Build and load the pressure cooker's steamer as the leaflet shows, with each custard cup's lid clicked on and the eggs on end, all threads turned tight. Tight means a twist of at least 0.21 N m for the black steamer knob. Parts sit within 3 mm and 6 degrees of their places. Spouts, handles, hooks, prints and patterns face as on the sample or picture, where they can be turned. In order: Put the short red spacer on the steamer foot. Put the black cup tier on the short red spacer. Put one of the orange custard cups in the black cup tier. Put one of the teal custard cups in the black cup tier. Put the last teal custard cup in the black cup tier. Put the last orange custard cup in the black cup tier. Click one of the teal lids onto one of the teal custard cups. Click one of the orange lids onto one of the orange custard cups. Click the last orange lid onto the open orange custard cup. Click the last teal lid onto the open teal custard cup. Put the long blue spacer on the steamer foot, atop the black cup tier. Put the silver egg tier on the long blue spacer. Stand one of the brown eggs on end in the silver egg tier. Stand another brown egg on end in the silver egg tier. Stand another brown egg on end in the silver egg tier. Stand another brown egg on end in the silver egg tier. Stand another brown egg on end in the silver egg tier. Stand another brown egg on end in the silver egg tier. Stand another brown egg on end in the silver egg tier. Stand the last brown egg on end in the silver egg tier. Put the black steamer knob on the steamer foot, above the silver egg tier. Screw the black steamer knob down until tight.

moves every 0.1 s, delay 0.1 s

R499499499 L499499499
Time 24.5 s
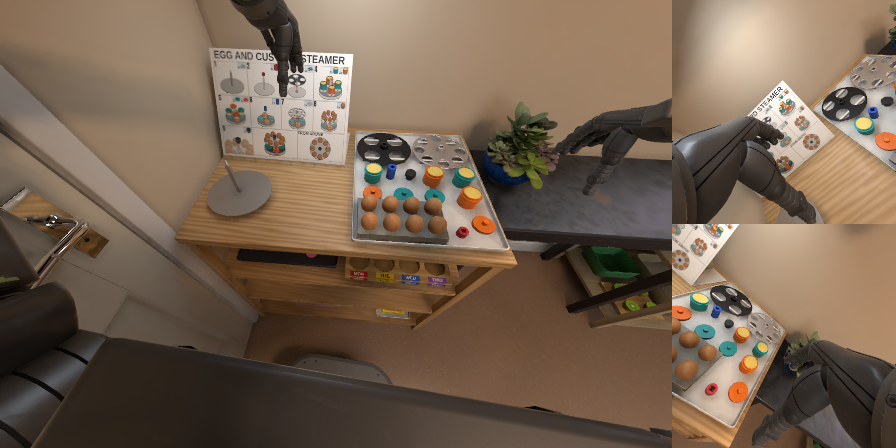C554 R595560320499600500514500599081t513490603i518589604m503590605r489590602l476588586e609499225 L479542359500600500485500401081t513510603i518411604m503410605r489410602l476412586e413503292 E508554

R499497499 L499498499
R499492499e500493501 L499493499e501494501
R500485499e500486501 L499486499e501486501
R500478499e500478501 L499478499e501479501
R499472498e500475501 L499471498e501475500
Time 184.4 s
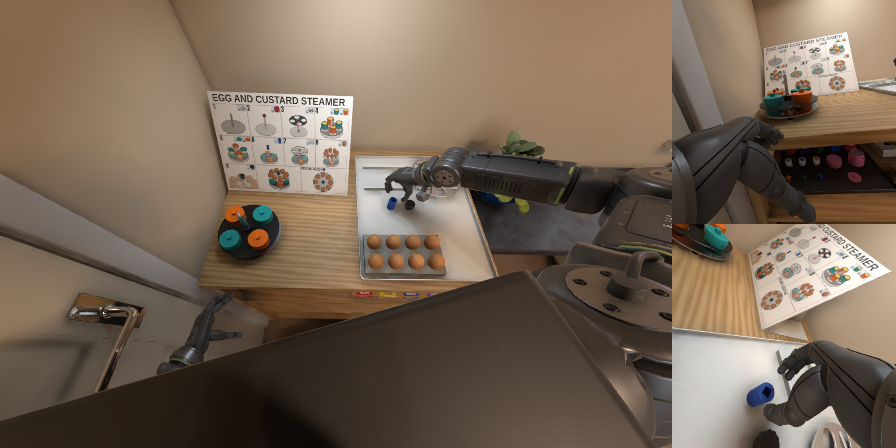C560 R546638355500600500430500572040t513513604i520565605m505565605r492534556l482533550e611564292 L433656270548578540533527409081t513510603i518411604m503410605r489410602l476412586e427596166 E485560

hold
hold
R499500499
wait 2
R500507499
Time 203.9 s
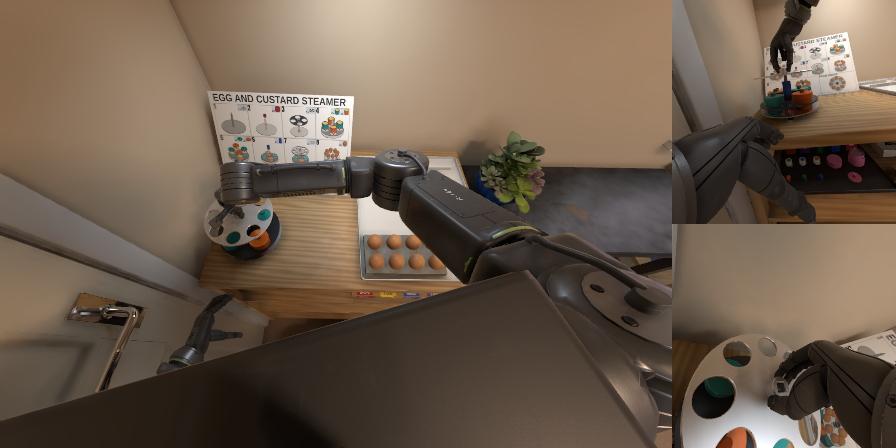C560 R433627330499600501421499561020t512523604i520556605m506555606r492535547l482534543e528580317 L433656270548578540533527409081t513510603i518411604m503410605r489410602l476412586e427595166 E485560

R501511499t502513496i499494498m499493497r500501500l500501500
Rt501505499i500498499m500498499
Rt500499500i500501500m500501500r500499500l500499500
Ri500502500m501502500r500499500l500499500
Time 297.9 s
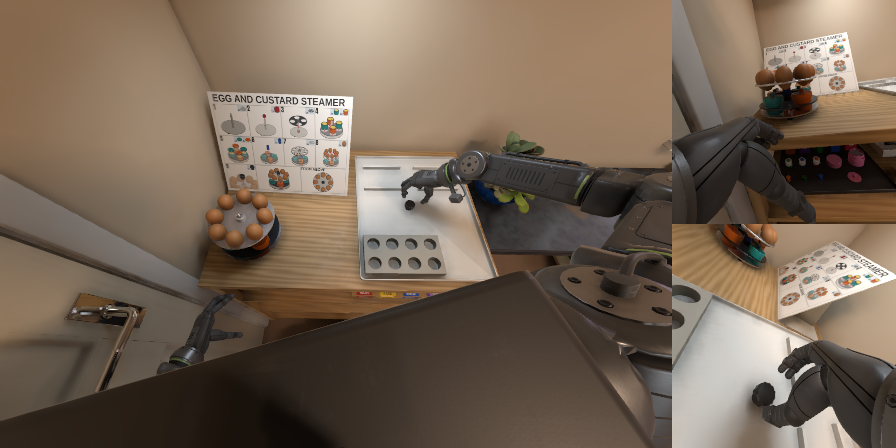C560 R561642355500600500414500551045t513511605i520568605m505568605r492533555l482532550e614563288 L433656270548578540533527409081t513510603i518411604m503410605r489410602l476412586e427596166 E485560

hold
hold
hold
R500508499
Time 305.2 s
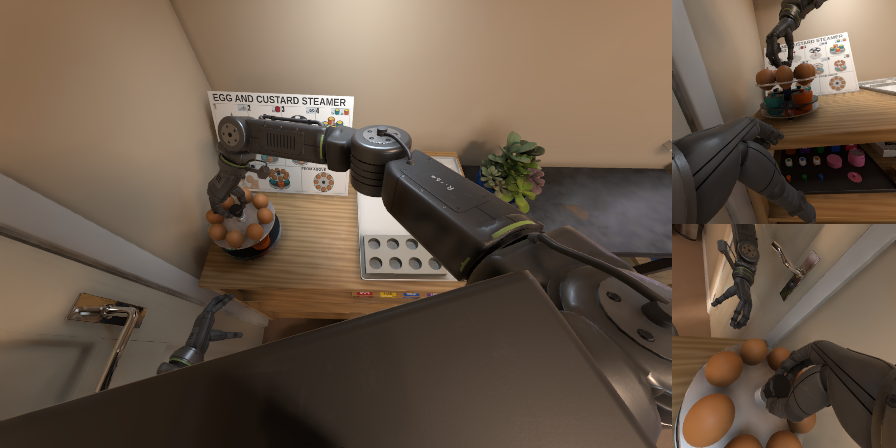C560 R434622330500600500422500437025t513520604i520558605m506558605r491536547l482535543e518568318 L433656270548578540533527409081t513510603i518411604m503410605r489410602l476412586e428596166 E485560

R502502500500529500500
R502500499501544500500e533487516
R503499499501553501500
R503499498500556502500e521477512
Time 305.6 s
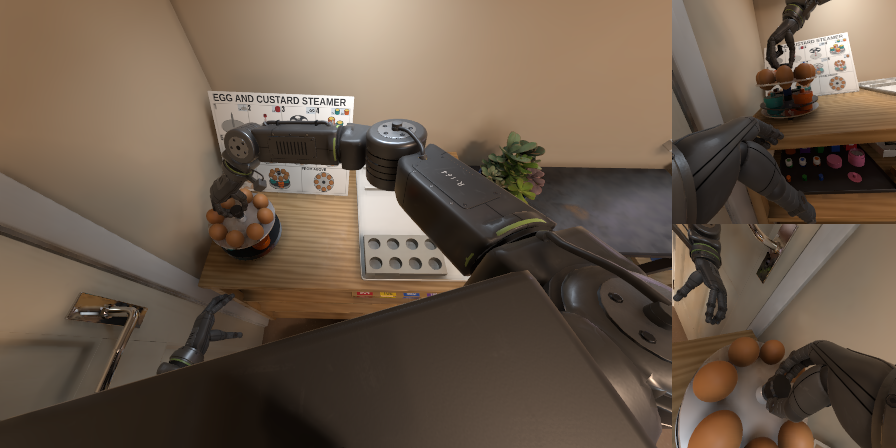C560 R434623330502600502403502477025t513520604i520558605m506558605r491536547l482535543e527564322 L433656270548578541533527409081t513510603i518411604m503410605r489410602l476412586e428595166 E485560

R503499498499556502500
R502499498500557502500e501497501
R501499499500560501500
R501498499501557502500
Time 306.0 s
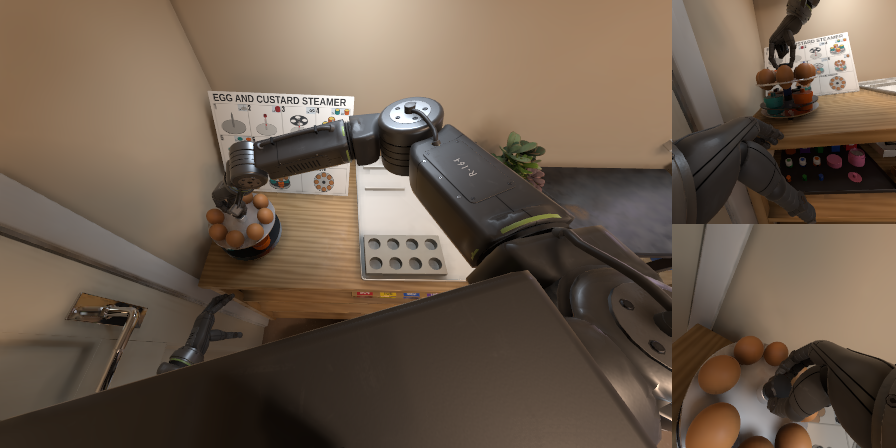C560 R434623330501600499415501552025t512521604i521558605m506559605r491536547l482535543e529561323 L433656270548578540533527409081t513510603i518411604m503410605r489410602l476412586e428595165 E485560

R501498499501552502500e477507491
R501498499502537501500e480498493
hold
R501498499501508500500t504514497i498491498
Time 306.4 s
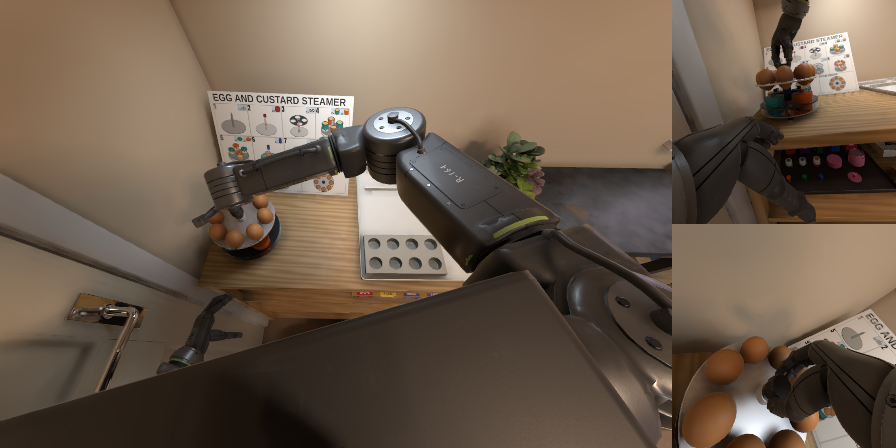C560 R434623330500600500441500581025t512521604i521558605m506558605r491536547l482535543e522562321 L433656270548578540533527409081t513510603i518411604m503410605r489410602l476412586e428595166 E485560

hold
hold
R501499499500480499500t503513497i499492498m499493498
R501500499499461499500t501506499i499496499m500497499
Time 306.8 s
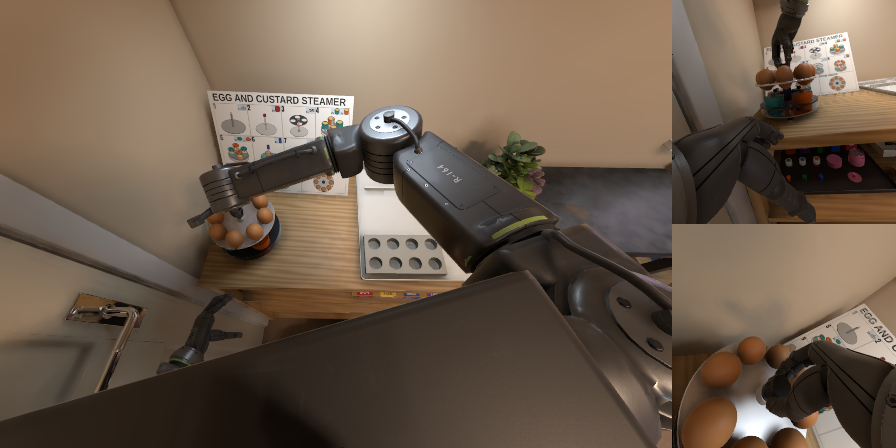C560 R434623330500600500439500579025t514520605i520558605m505558605r491536547l482535543e523562321 L433655270548578540533527409081t513510603i518411604m503410605r489410602l476412586e428595165 E485560

R501500498499446499500t499500500i500501500m501500500e523489509
R502500498499441500500t499499500m501501500
R501499499500440501500t499498500i500501500m500501500
R501499500500441501500t500497500i500501500m500501500
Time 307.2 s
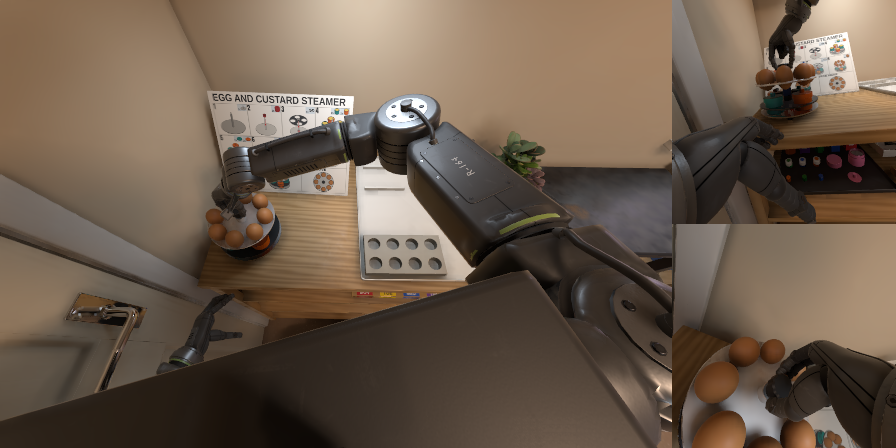C560 R434623329502600500401502514029t513519605i520561605m506561605r491536547l482535543e528559323 L433656270548578540533527409081t513510603i518411604m503410605r489410602l476412586e428595165 E485560

R501498500500442501500t500496500i500503500m500503500
R501499500499441501500i500502500
R500499499499442501500m500501500r500500501l500499502
R500499498498445501500t499504500i500497500m500497500r500498508l501497507
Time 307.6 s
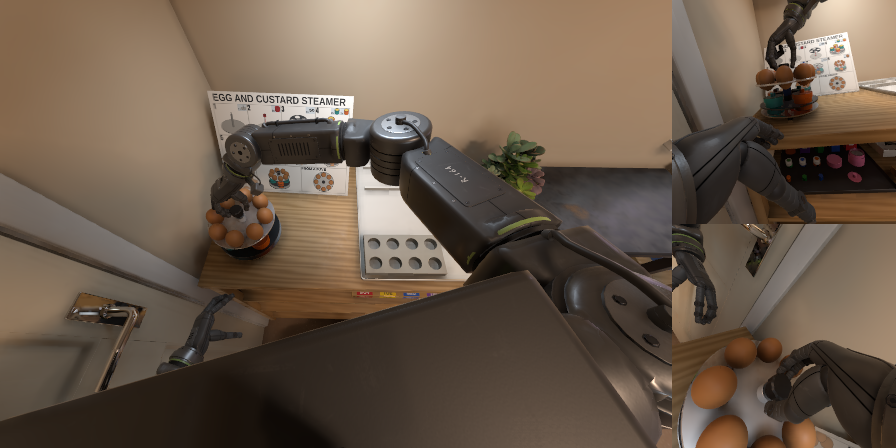C560 R434623330502600501410502455035t513516605i520563605m506563605r491536548l482535543e522567320 L433655270548578540533527409081t513510603i518411604m503410605r489410602l476412586e427595165 E485560

R500499497499455501500t499507500i500495500m500495500
R501499497499468501500i500494500m500495500
R501499498501491501500t500501500i500494500m500495500e487494496
R502499499501514500500i500499500m500494500
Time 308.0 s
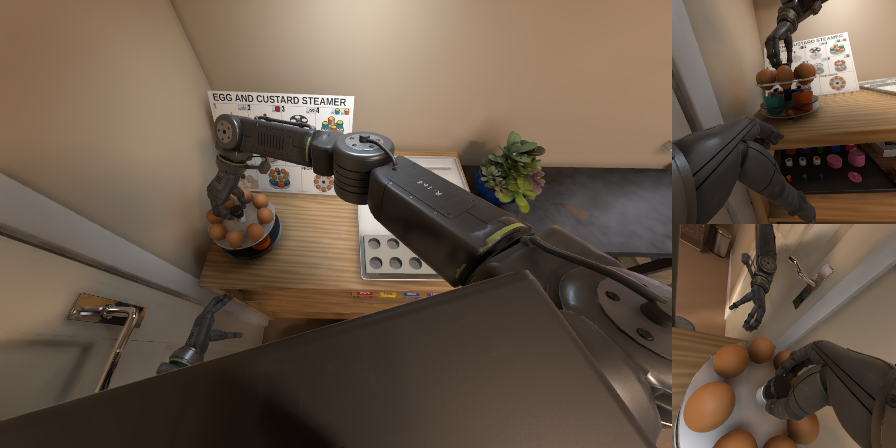C560 R434623330500600499436499423027t513518605i520557606m506558606r491534555l482532550e510567313 L433656270548578540533527409081t513510603i518411604m503410605r489410602l476412586e428595166 E485560

R502499501502537499500m500494500
R503500501501553500500t500509498i499496499m500498499
R503499500501559501500t502514497i499492498m499495497r500500498l500501498e543479523
R503499499500558502500t502518495i499489497m499492496l501500498
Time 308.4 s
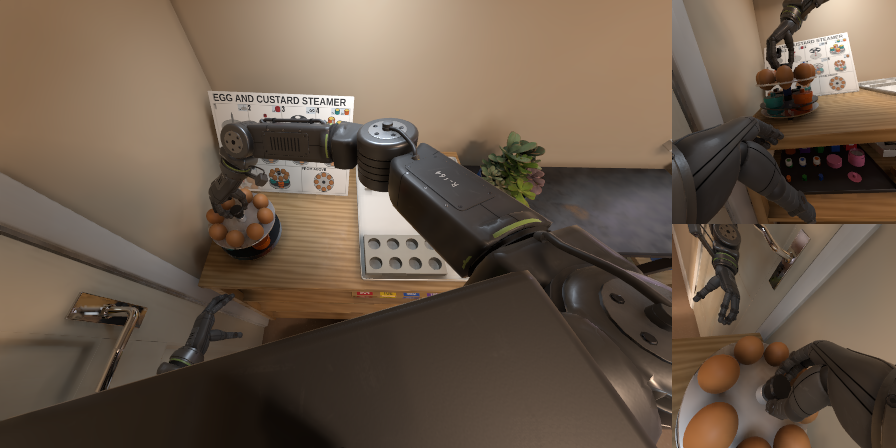C560 R434623330502600501403502475025t512520605i520558606m506558606r491534554l482533549e524564321 L433655270548578540533527409081t513510603i518411604m503410605r489410602l476412586e428595166 E485560

R503499498500555502500t502516496m499491496r500500498l501500498e516472510
R503499497500554502500i498489497r500500498l501500498e509493504
R502498497500556502500t503515496r500500498l500500498e502510499
R502498498501560502500t504515496r500500498l500500498
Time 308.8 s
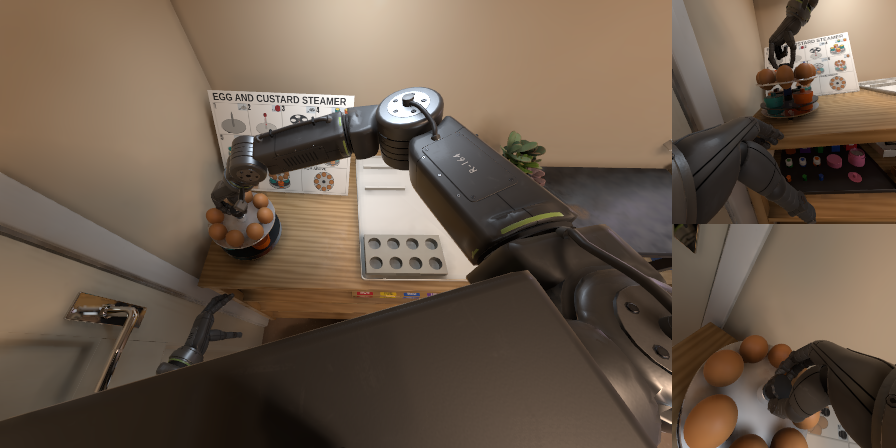C560 R434623329502600499405502531025t510521604i520558606m505558605r492534552l483533547e529559323 L434655270548578540533526409081t513510603i518411604m503410605r489410602l476412586e428595165 E485560

R501498499502563502500
R501497498502559502500t505514497i498488497m500490497r500500498l500500498
R501497498502546501500t503511498i499491498m500492498e476520486
R501498498501510501500t501504499i500497499m500497499r500501500l501500500
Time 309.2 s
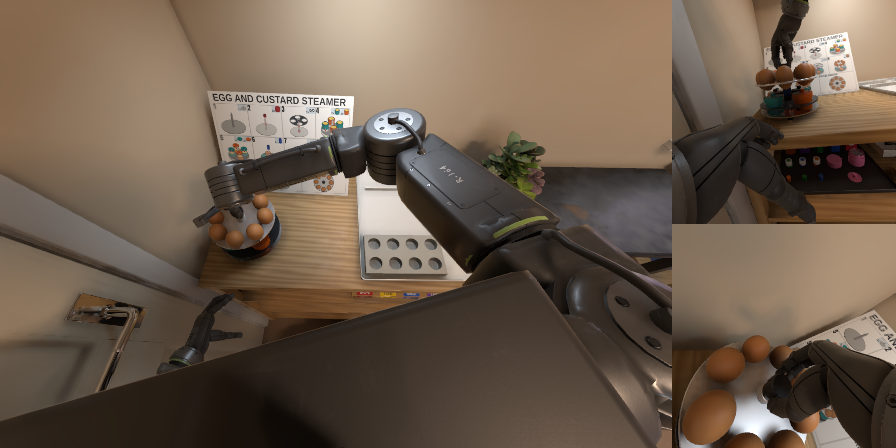C560 R434623330500600499446501584025t512520605i520558606m505558606r492534550l482533545e522565320 L433656270548578540533527409081t513510603i518411604m503410605r489410602l476412586e428595165 E485560

R501498499501474500500t499500500i500501500m500501500r500500501l500500501
R501498499500447500500t500499500i500501500m500502500
R502499499500437500500t500498500i500502500m500502500e524488511
R501499499500436501500t500498500i500502500m500502500
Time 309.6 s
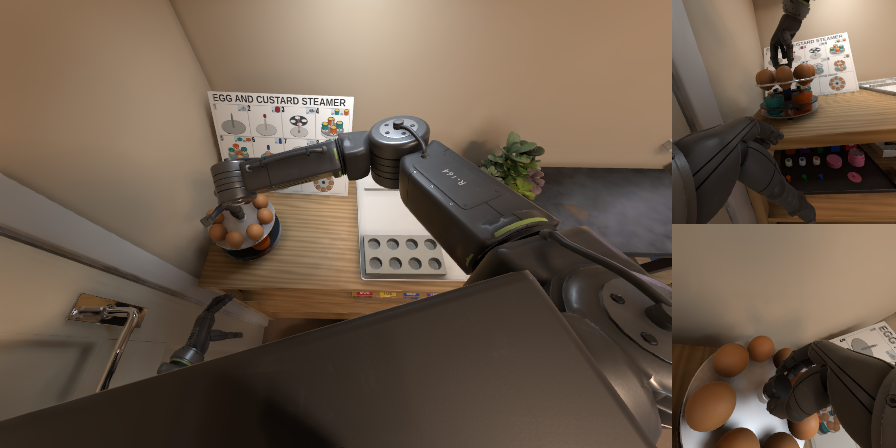C560 R434623329502600499415502552029t512519605i521561606m505561606r492534551l482533546e527565322 L433656270548578540533527409081t513510603i518411604m503410605r489410602l476412586e428596166 E485560

R501499500500437501500t500496500i500503500m500503500
R500497501500438501500m500502499
R500497501499437501500
R500498500499438502500r500500502l501500501
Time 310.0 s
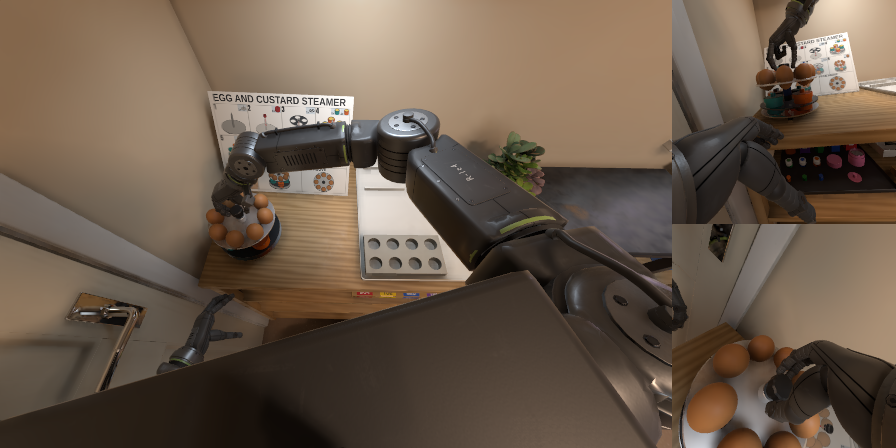C560 R434623330503600501404503471036t512516605i521564606m505564605r492534551l482533546e527566322 L433656270548578540533527409081t513510603i518411604m503410605r489410602l476412586e427595166 E485560

R500499498498440502500t501502500i499497500m500499500r500500505l500500504
R500499497499449502500t501506500i499493499m500495500l500500504e450499477
R500499496499461501500i500493499e452489477
R501498498500484501500t500505500i500494500m500495500e479489492
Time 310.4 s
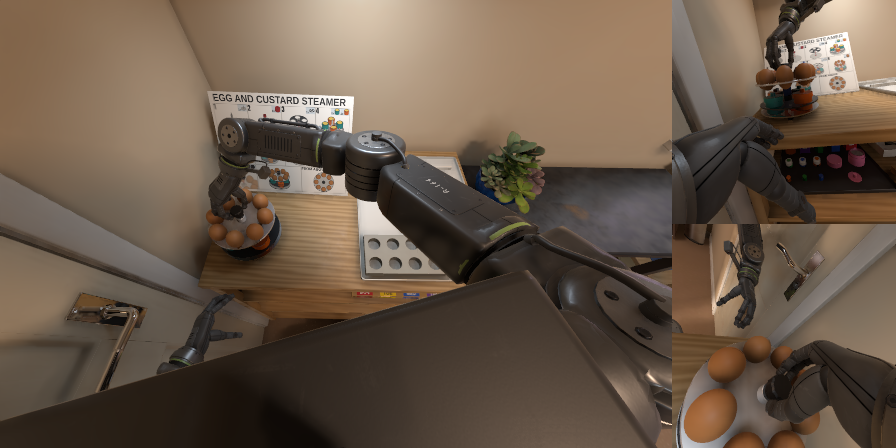C560 R434623329500600499435500424028t513518605i520558605m505560605r492534555l482533550e512567314 L433656270548578540533527409081t513510603i518411604m503410605r489410602l476412586e428595166 E485560

R501498500501508500500t500500499i500501500m500495500
R502499501502533499500t499500499i500502500m500495500
R502499501501551499500t499503500i500498500m500499500
R503499499501559501500t500509499i499494499m500497499r500500499
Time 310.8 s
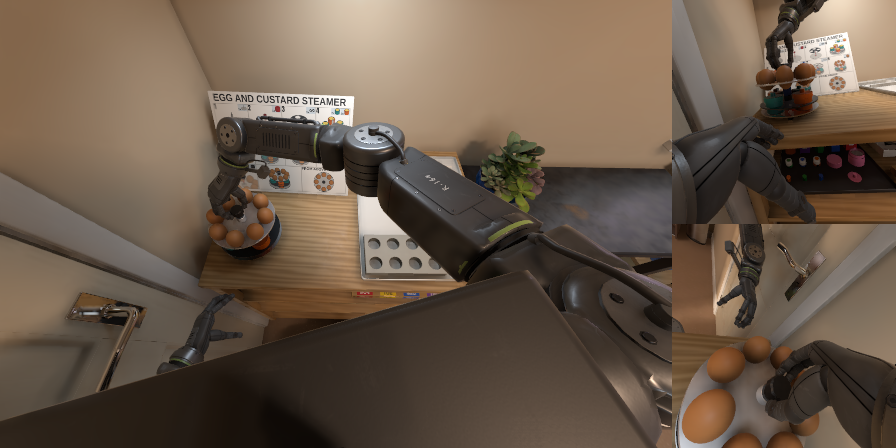C560 R434623330502600501415502447028t512518604i520559606m505558606r492534555l482533550e519565319 L433656270548578540533527409081t513510603i518411604m503410605r489410602l476412586e428595166 E485560

R503499498500560502500t501514497i499491498m500494497r500500497l501500498
R503499497500557502500t502516496i499490498m500491497e520476511
R502499497500556502500t503515496e511496504
R502499497500558502500m500491497r500500498l501500498e503512499
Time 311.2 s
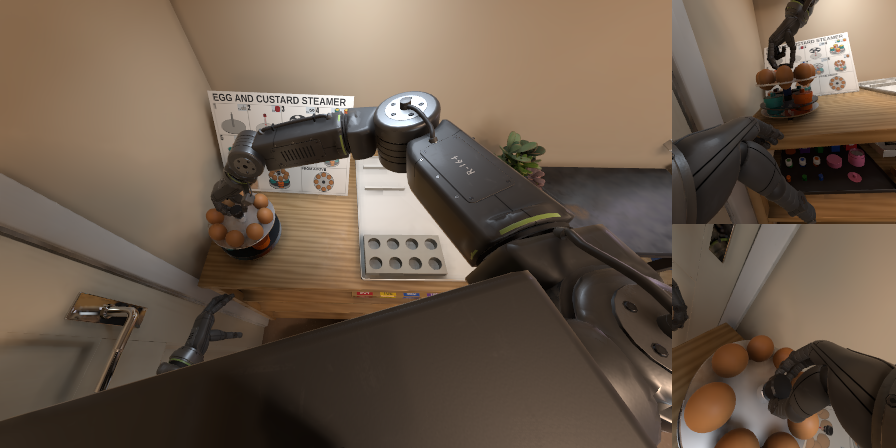C560 R434623330503600500401503514025t510521604i521558606m505559606r492534553l483533548e528558324 L433655270548578540533526409081t513510603i518411604m503410605r489410602l476412586e427595165 E485560

R501498498501562502500i498490497r500500498
R501498499502564502500t506514497r500500498l500500498
R501498499502559502500
R501498499502549502500r500500498l500500498
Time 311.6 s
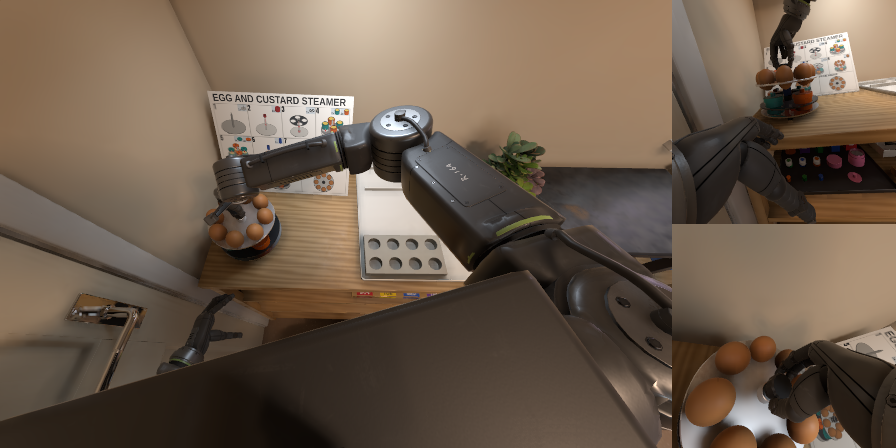C560 R434623330501600499435502576025t511521604i521558606m505559606r492533551l482533546e524564321 L433656270548578540533527409081t513510603i518411604m503410605r489410602l476412586e428595165 E485560

R501498498502532501500
hold
Rr500501498l500501499
hold
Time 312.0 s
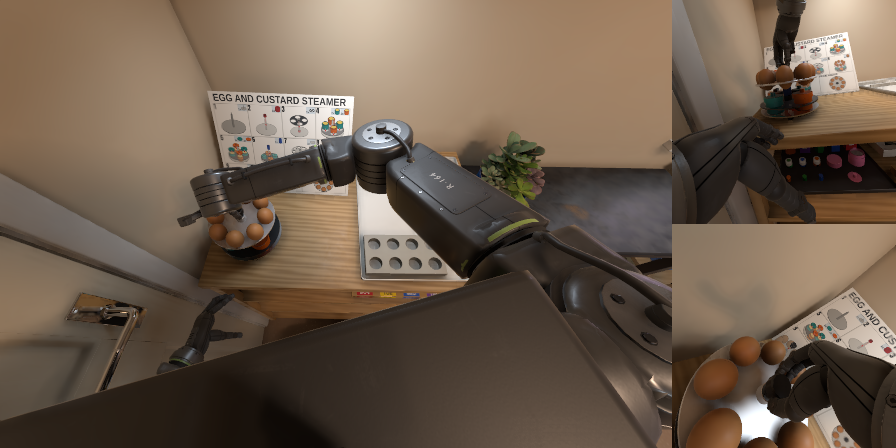C560 R434623329500600500459501591025t512521604i521558606m505558606r492534548l482533544e519566318 L433656270548578540533527409081t513510603i518411604m503410605r489410602l476412586e428595165 E485560

hold
R501498499500479500500t502507499i499495499m500495499
R501499498500457500500t499500500i500499500m500499500r500499501l500499500e528500511
R501499498500440500500t500499500i500501500m500501500
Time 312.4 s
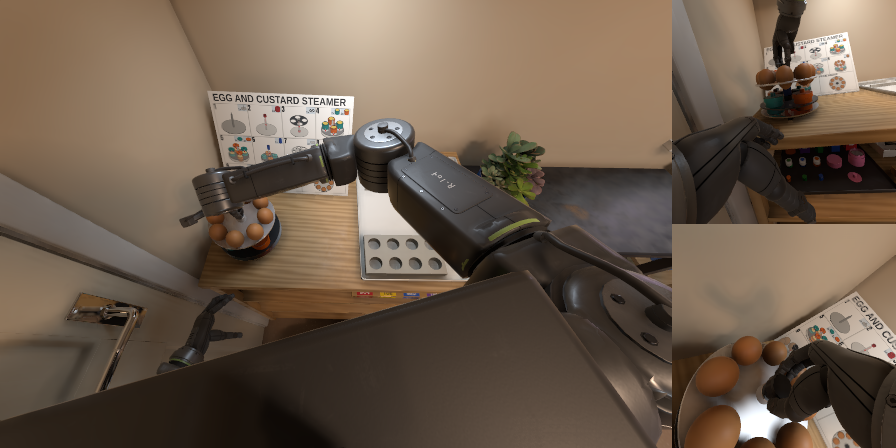C560 R434623330501600499441501581027t512520605i521559606m505559606r492534548l482533544e523566320 L433656270548578540533527409081t513510603i518411604m503410605r489410602l476412586e428595165 E485560

R501499498499435500500t500499500i500501500m500502500
R501499499499435500500t500498500i500501500
R501498500499437501500t500497500i500502500m500502500
R501498502500439502500t500496500i500504500m500503499
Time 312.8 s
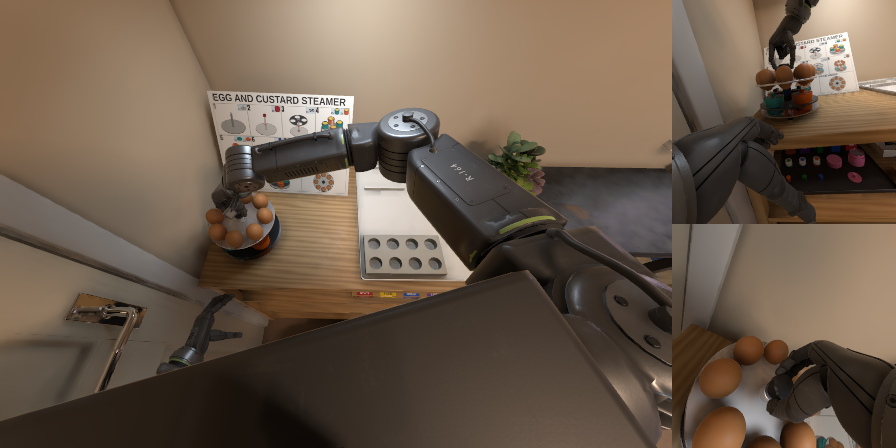C560 R434623329503600500400503507032t512517605i521562606m505563606r492533549l482533544e529564323 L433655270548578541533527409081t513510603i518411604m503410605r489410602l476412586e427595166 E485560

R500498502499438502500i500503500
R500499500499438502500m500501499r500500501l500500502e467514484
R500499498499440502500t501502500i499496499m500498499r500500505l500500506
R500498497499449502500t501506500i499492499m500495500r499501507e449495478
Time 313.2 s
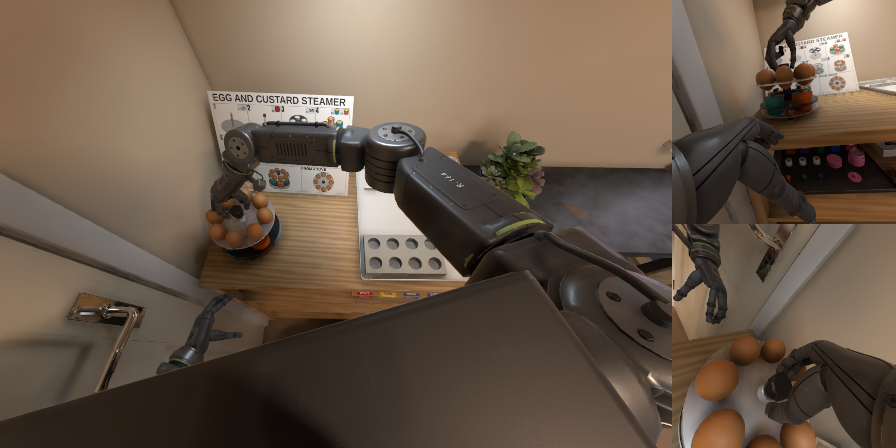C560 R434623330501600501416501446035t512516605i521563606m505564605r492533550l482532546e520569318 L433656270548578540533527409081t513510603i518411604m503410605r489410602l476412586e427595165 E485560

R500498497499461501500m500495500
R501498498500484500500t500505500i500495500m500495500
R501498499501508500500t500500499i500501500m500495500e510496507
R502499500502533499500t499501499m500495500
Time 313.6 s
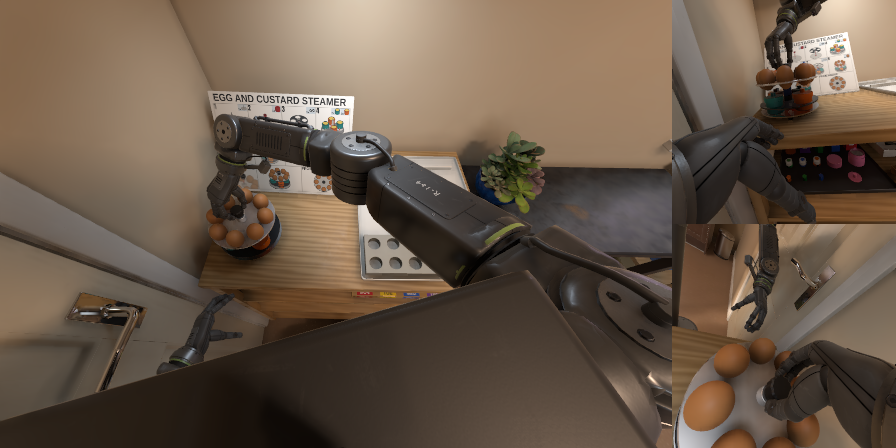C560 R434623330500600500433500426028t513517605i520558605m505558605r491534556l482533550e511567315 L434656270548578541533527409081t513510603i518411604m503410605r489410602l476412586e428595166 E485560

R503500500501551500500t499502500i499499500m500499500
R503499500501559501500t500509499i499496500m500498499r500500499
R503499499500559502500t501513498i499492499m500495498r500500497l501500498
R502499498500557502500t502516496i499490498m500492497e520479510
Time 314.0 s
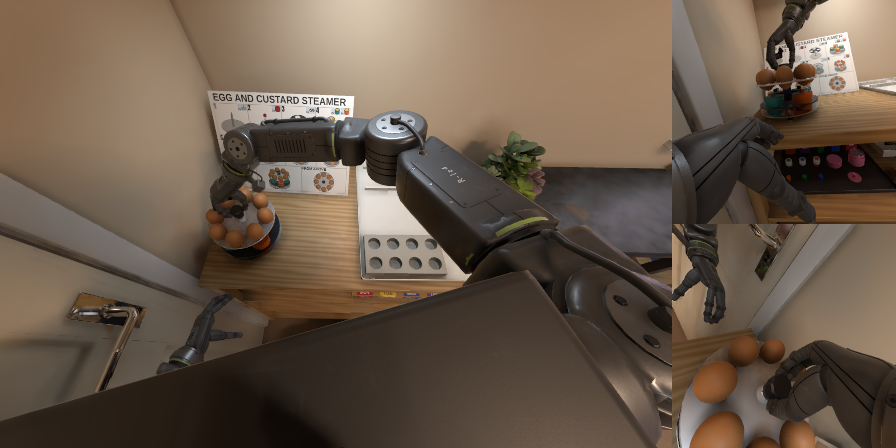C560 R434623330502600501402502481026t512520604i520559606m505559606r491534555l482533549e526562322 L433655270548578540533527409081t513510603i518411604m503410605r489410602l476412586e427595166 E485560

R502499497500557502500t502514496i499490497e512501503
R501499497500558502500r500500498l501500498
R501498498501562502500t504513497m499491497r500500498
R501498499502564502500t505513497r500500498l500500498
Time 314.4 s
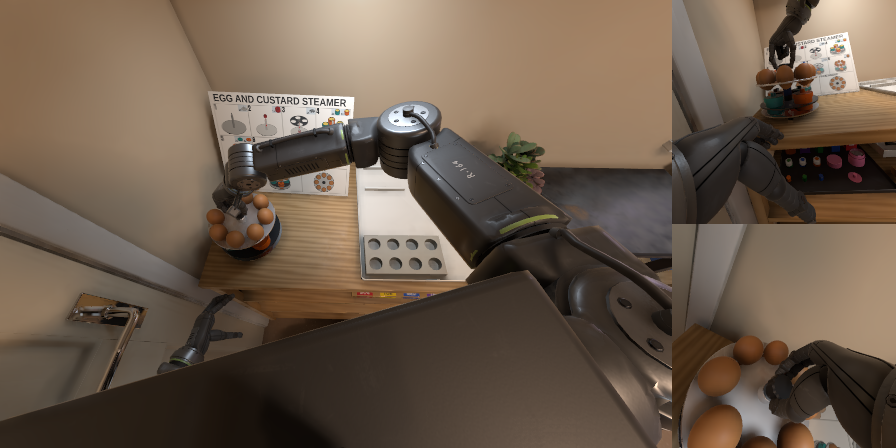C560 R434624329502600499412503548025t510521604i521559605m506559606r491534552l483533547e528563322 L433656270548578540533526409081t513510603i518411604m503410605r489410602l476412586e428596165 E485560

R501497499502559502500r500500498l500500498
R501497498502546502500t503510498i499492499m500493498
R501498499502510501500t501503499i500497499m500498499r500500501l501500500
R501498499501474500500t499500500i500501500m500501500l500500501e514494507
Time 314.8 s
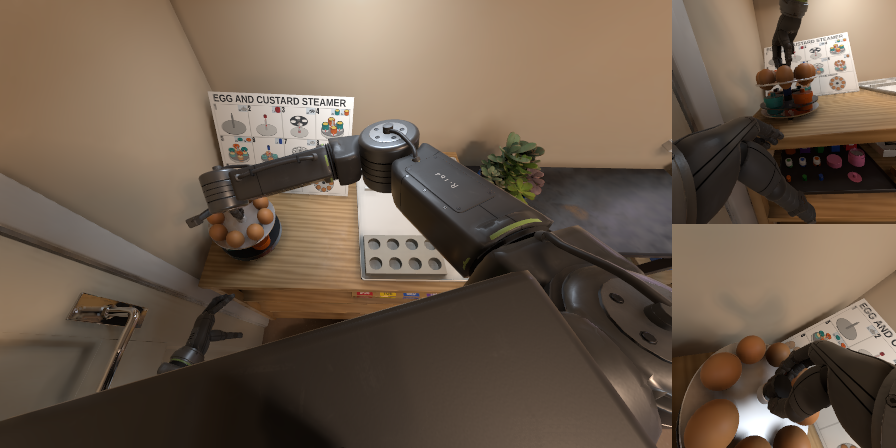C560 R434624329500600499449501586026t511521604i521559606m505559606r492534550l482533545e522567319 L434656270548578540533527409081t513510603i518411604m503410605r489410602l476412586e428596166 E485560

R501498499500447500500t500499500m500502500
R502499499500437500500t499499500i500502500m500502500l500500501
R502499499500436500500t499498500i500502500m500502500
R501498500500437501500t500497500i500503500m500503500
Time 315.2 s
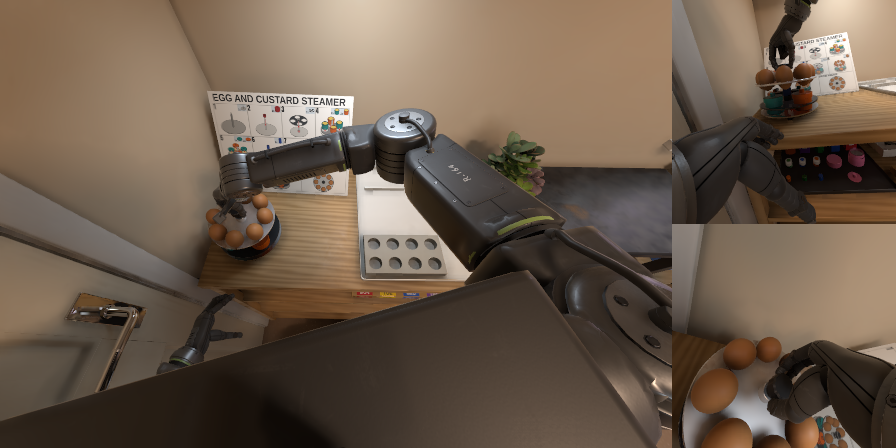C560 R434624329503600500403503526031t511519604i521562606m505563606r492534552l482533547e529563323 L433656270548578540533527409081t513510603i518411604m503410605r489410602l476412586e427595165 E485560

R500498501499439501500t500497500
R499497501499439502500
R500498500499440502500t501499500m500500499r500500502l500500501
R500499499499441502500t502501500i499498499m500498499r500500504l500500503
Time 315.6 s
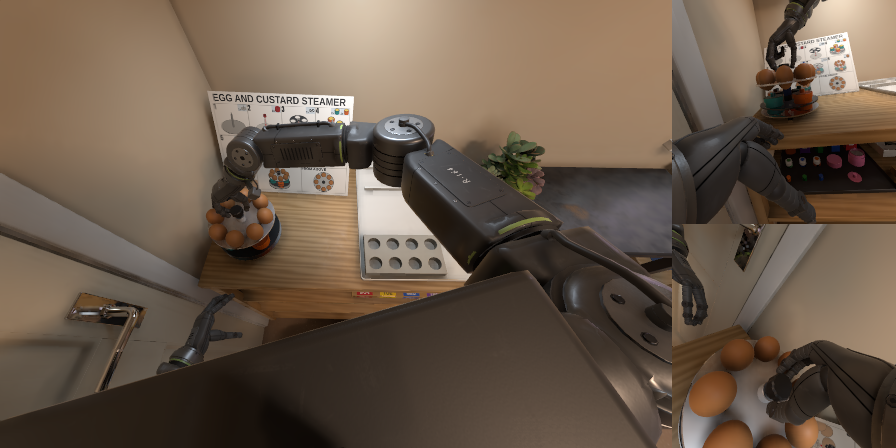C560 R434623330502600501407502464035t511516604i521564606m505564606r492534552l482533547e524568320 L433656270548578540533527409081t513510603i518411604m503410605r489410602l476412586e427595166 E485560

R500499497499448501500t502505500i499493499m500494499l500500503e449498476
R500499497499460501500i499494500m500495500
R501498498500481501500t500504500m500495500
R502498499501505500500t500499500i500496500m500496500e507496505
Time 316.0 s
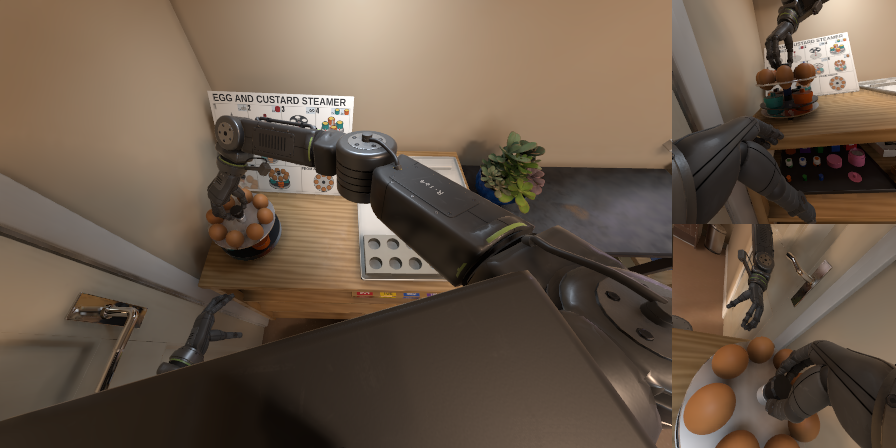C560 R434623330500600499436500423028t514518605i520558605m505559605r492534556l482533550e510567313 L433656270548578541533527409081t513510603i518411604m503410605r489410602l476412586e428595166 E485560

R502499500502530499500i500495500m500495500
R502499500501550499500t499502500i500499500m500499500
R503500500501560501500t500509499i499497499m500498499r500500499
R503499499500561502500t501514497i499494498m500495498r500500497l501500498
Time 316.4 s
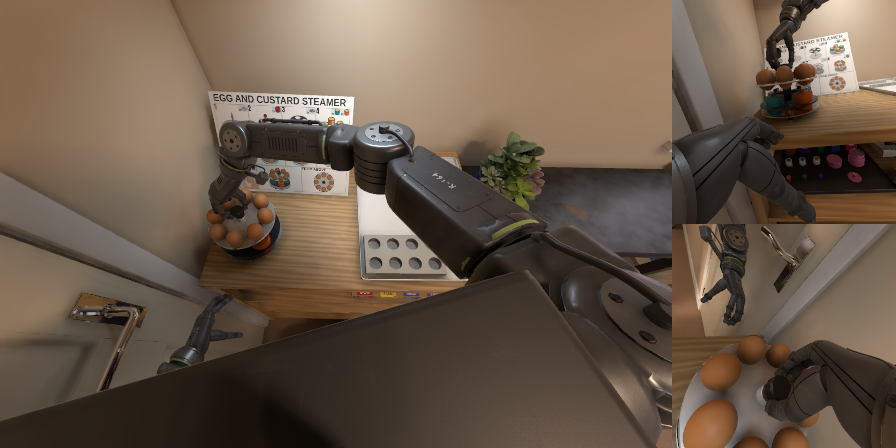C560 R434623330502600501404503471026t513520605i521558606m505558606r492534555l482533550e523565321 L433656270548578541533527409081t513510603i518411604m503410605r489410602l476412586e427595166 E485560

R503500498500559502500t501515496i498491497m500492497e522479512
R502500498500559502500t501513497e511491505 Le503502500
R501499498501561502500i498490498m500491497r500500498l501500498
R501498499501564502500t503512497r500500498
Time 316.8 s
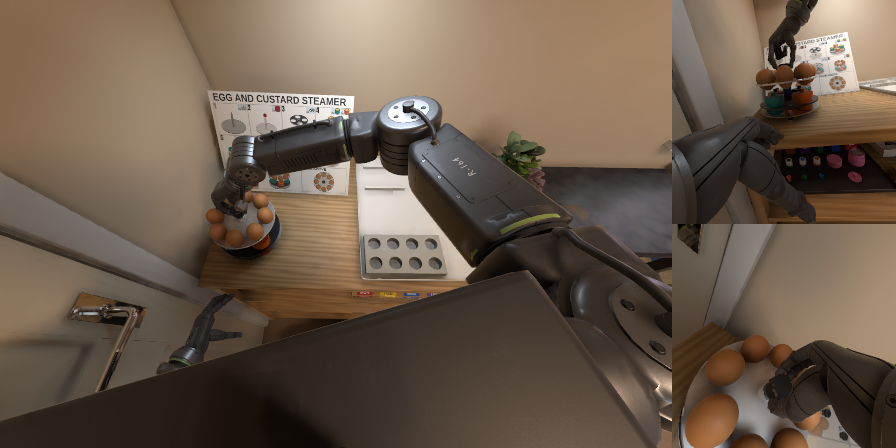C560 R434623330503600499405503532025t511521604i520558605m505559605r492534553l483533547e529561323 L433656270548578540533527409081t513510603i518411604m503410605r489410602l476412586e428596166 E485560

R501498499502564503500r500500498l500500498
R501498499502558502500e475518487
R501498499502548502500r500500498l500500498
R502498498501530501500e482515489
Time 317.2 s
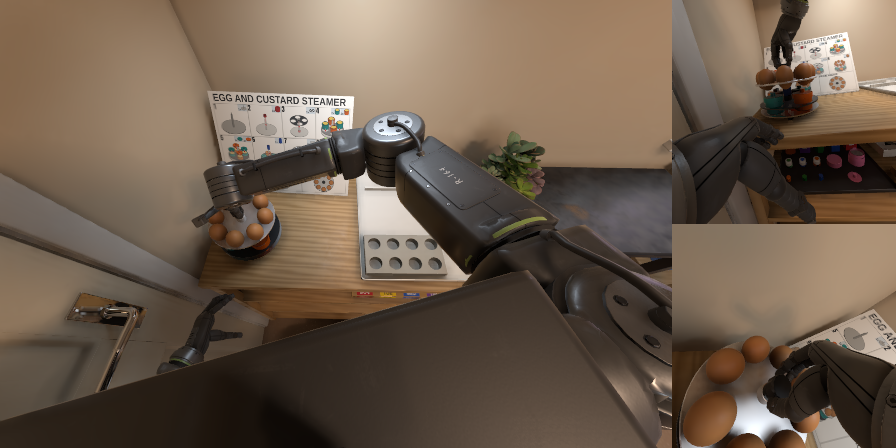C560 R434623330501600499448501585025t513521604i520558606m505558605r492533550l482533545e521566320 L433656270548578540533527409081t513510603i518411604m503410605r489410602l476412586e428596165 E485560

R502498498501515500500
R502498499501505500500r500501498l500501499
hold
hold
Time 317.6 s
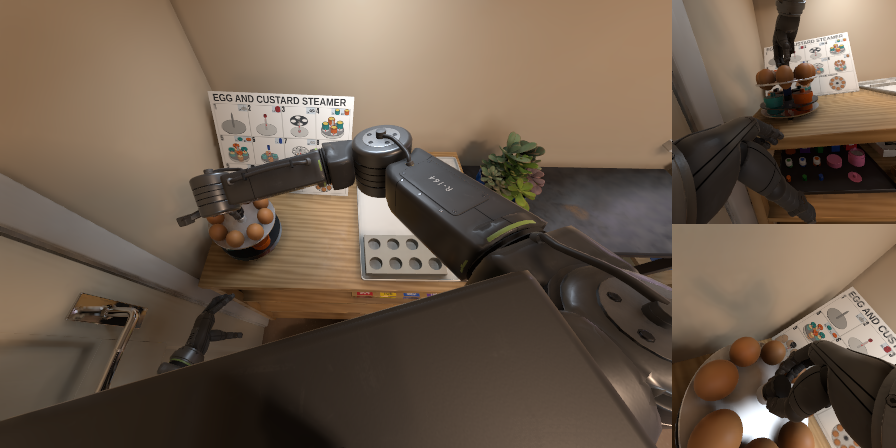C560 R434623330501600499459501591025t513521604i520558606m505558605r492534548l482534544e519568318 L434656270548578540533527409081t513510603i518411604m503410605r489410602l476412586e429596165 E485560

R501499498501478500500t500509498i499493498m500494498
R501499498500457500500t500503500i500498500m500498500
R502499498500440500500t500499500i500501500m500501500r500500501e532488515
R502500499499435500500t500498500i500501500m500501500
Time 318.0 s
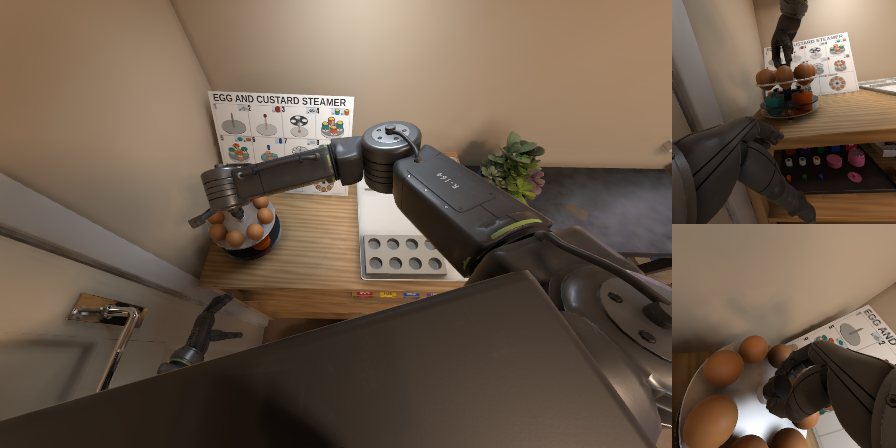C560 R434623329502600499427502568027t513520605i521560606m505559606r492534548l482534544e525567321 L433656270548578540533527409081t513510603i518411604m503410605r489410602l476412586e428596166 E485560

R502500499499435501500i500501500m500501500
R500499499499437501500t500497500i500501500m500501500
R500497501500438502500t500497500i500503499m500502499
R500497501500437502500m501503499
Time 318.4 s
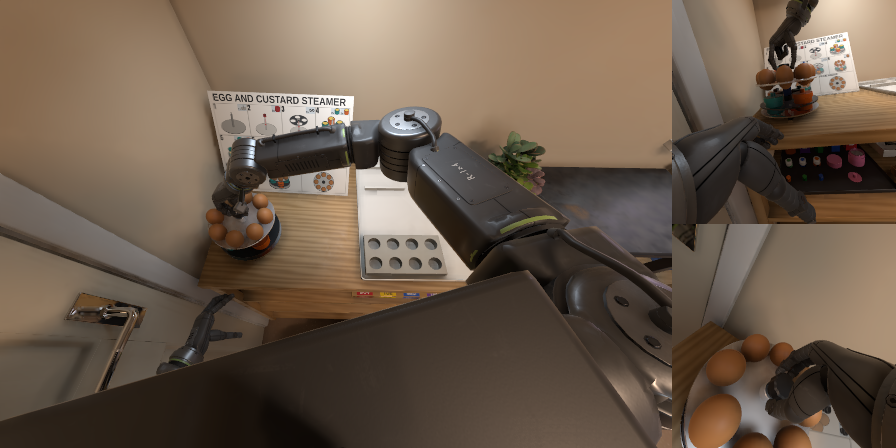C560 R434623330503600500400503499032t513517604i521562606m504562606r492534549l482534544e529565323 L433656270548578540533527409081t513510603i518411604m503410605r489410602l476412586e428596165 E485560

R500498500499438502500l500499501
R500499498498440502500t500501500i499498500m501499500r500499506l500499505
R500499497498449502500t500505500i499495500m500495500r500500507l500499506e449497477
R500499497499461501500
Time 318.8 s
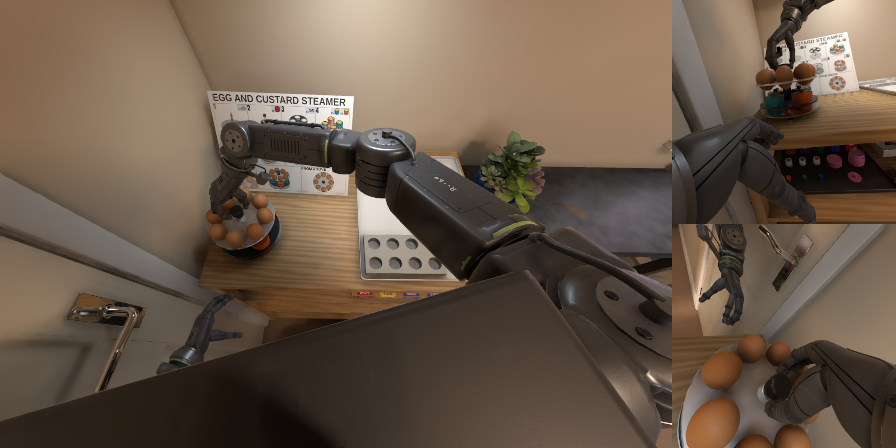C560 R434623330501600500425500434031t513518604i520561605m505562605r492533554l482533548e515569316 L433656270548578540533527409081t513510603i518411604m503410605r489410602l476412586e428596165 E485560

R501498498501484501500t499504500i500495500m500495500e479490492
R501498499501508500500t499499500i500495500m500495500
R502499500502533499500i500495500m500495500
R503499501501551499500t500503500i500499500m500499500
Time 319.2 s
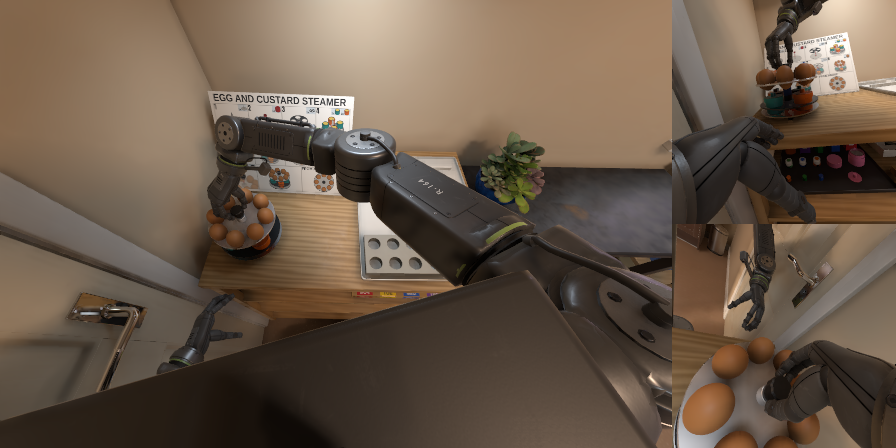C560 R434623330502600501420502439028t512516605i520557606m505557606r492534556l482533550e515567317 L434656270548578541533527409081t513510603i518411604m503410605r489410602l476412586e428596166 E485560

R503499500501559501500t501510498i499497499m500498499r500500499
R503499499501560502500t501514497i499494498m500494497r500500497l501500498e534471518
R503500498500558502500t501515496i498490497m499490496e520474511
R502499497500556502500e511492505
